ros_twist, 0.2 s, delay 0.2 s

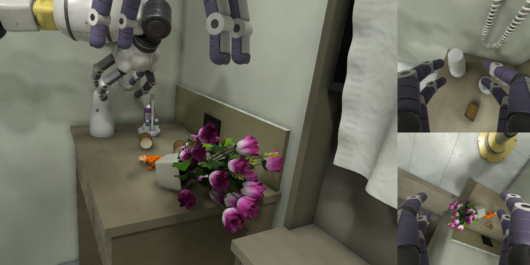R 588 -437 380, 0 0 -100, -14 99 0, 202, tips 29 -117 235, 29 116 235, -29 116 235, -29 -116 235. L 894 139 196, 10 70 -71, 99 -12 3, 109, tips 29 67 235, 29 -67 235, -29 -67 234, -29 67 235. Camera 273 -794 384, 73 62 -29, 67 -74 9

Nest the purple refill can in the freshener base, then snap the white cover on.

right_twist: {linear: {x: 0.000, y: 0.001, z: 0.000}, angular: {x: 0.00, y: 0.00, z: 0.00}}
right_gripper: {position: 0.202}
right_thumb: {thumb_x: 0.000, thumb_y: 0.000, thumb_z: 0.000}
right_index: {index_x: 0.000, index_y: 0.000, index_z: 0.000}
right_middle: {middle_x: 0.000, middle_y: 0.000, middle_z: 0.000}
right_ring: {ring_x: 0.000, ring_y: 0.000, ring_z: 0.000}
left_twist: {linear: {x: -0.016, y: 0.031, z: -0.004}, angular: {x: -0.03, y: 0.02, z: 0.11}}
left_gripper: {position: 0.109}
left_thumb: {thumb_x: 0.000, thumb_y: 0.000, thumb_z: 0.000}
left_index: {index_x: 0.000, index_y: 0.000, index_z: 0.000}
left_middle: {middle_x: 0.000, middle_y: 0.000, middle_z: 0.000}
left_ring: {ring_x: 0.000, ring_y: 0.000, ring_z: 0.000}
